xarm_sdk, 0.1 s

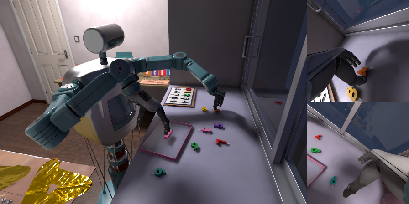R 471 -227 246, 0 0 -100, 100 0 0, 96, tips 15 -12 123, 21 106 124, 4 106 125. L 570 375 39, 0 0 -100, -19 -98 0, 43, tips 15 -18 124, 21 -75 125, 4 -76 125. Base. Camera 774 -679 622, -48 75 -46, 86 51 -7
right.set_servo_cartesian([471.2, -226.9, 245.7, 180.0, 0.0, 90.0])
right.set_gripper_position(850)
right.move_thumb(15.0, -12.0, 123.1)
right.move_index(21.2, 105.6, 124.3)
right.move_middle(4.0, 106.3, 125.3)
left.set_servo_cartesian([569.8, 375.1, 38.9, 180.0, -0.1, -10.7])
left.set_gripper_position(381)
left.move_thumb(15.1, -17.6, 123.8)
left.move_index(21.0, -75.4, 125.0)
left.move_middle(3.7, -75.9, 125.2)
base.move(0.0, 0.0, 0.0)

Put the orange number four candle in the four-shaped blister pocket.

right.set_servo_cartesian([471.1, -226.9, 245.7, 180.0, 0.0, 90.0])
left.set_servo_cartesian([569.3, 375.3, 35.5, 180.0, -0.1, -10.7])
left.set_gripper_position(379)
left.move_thumb(15.2, -17.4, 123.9)
left.move_index(20.9, -74.8, 125.0)
left.move_middle(3.7, -75.9, 125.1)
